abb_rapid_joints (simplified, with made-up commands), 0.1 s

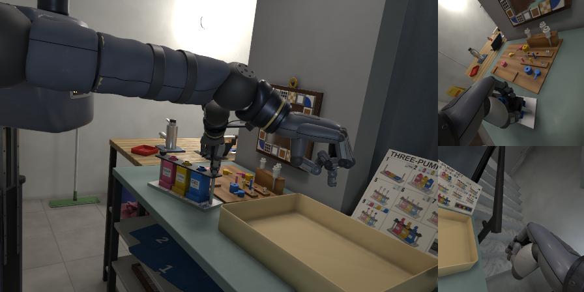R joints 95 62 -98 96 42 -40 61, 688 -331 296, 43 1 -90, 90 0 43, 0, tips 21 44 80, 18 47 124, 6 44 75, -10 40 66, -22 39 60. L joints 91 28 -111 101 78 -106 166, 484 195 132, 0 0 -100, 3 -100 0, 30, tips 15 -24 125, 24 -70 126, 6 -69 126, -10 -41 67, -21 -39 60. Torso joints 784. Base. Camera 508 -893 456, -2 98 -22, 99 5 12
T_ROB_R: MoveAbsJ [94.9,61.7,-97.8,96.4,41.6,-40.4,60.7], v10, fine, tool0;
T_ROB_R: g_MoveTo 0.0;
T_ROB_R: Set_thumb [21.1,43.7,80.3];
T_ROB_R: Set_index [17.7,47.0,124.3];
T_ROB_R: Set_middle [5.8,43.7,74.6];
T_ROB_R: Set_ring [-10.3,40.2,65.8];
T_ROB_R: Set_little [-22.1,39.0,59.7];
T_ROB_L: MoveAbsJ [91.1,28.0,-110.6,101.2,77.7,-106.0,165.5], v10, fine, tool0;
T_ROB_L: g_MoveTo 30.4;
T_ROB_L: Set_thumb [15.5,-24.1,124.5];
T_ROB_L: Set_index [23.8,-69.8,125.5];
T_ROB_L: Set_middle [6.1,-69.2,125.6];
T_ROB_L: Set_ring [-9.7,-40.6,66.5];
T_ROB_L: Set_little [-21.0,-38.9,59.7];
Set_torso [784.4];
Set_base [0.0,0.0,0.0];

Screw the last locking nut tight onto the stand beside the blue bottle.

T_ROB_R: MoveAbsJ [94.9,61.7,-97.8,96.5,41.5,-40.5,60.7], v10, fine, tool0;
T_ROB_R: Set_thumb [21.1,43.9,80.0];
T_ROB_R: Set_index [17.5,47.7,124.8];
T_ROB_R: Set_ring [-10.3,40.2,65.7];
T_ROB_R: Set_little [-22.5,38.3,60.0];
T_ROB_L: MoveAbsJ [91.3,28.2,-110.8,101.6,77.2,-105.7,164.8], v20, fine, tool0;
T_ROB_L: g_MoveTo 23.0;
T_ROB_L: Set_thumb [15.5,-29.1,124.5];
T_ROB_L: Set_index [23.8,-63.7,125.5];
T_ROB_L: Set_middle [6.1,-63.2,125.6];
T_ROB_L: Set_ring [-9.7,-40.7,66.5];
T_ROB_L: Set_little [-20.7,-38.8,59.8];
